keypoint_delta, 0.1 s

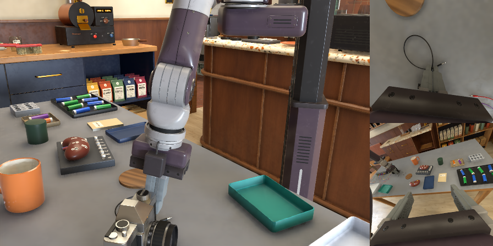R -10 56 1266, -55 50 -67, -72 12 68, 94. L -56 336 522, -16 99 -2, 96 15 -24, 5. Camera 375, 0 33 95, 100 0 0

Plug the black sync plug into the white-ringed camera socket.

R500500500 L498501495497499500506501498
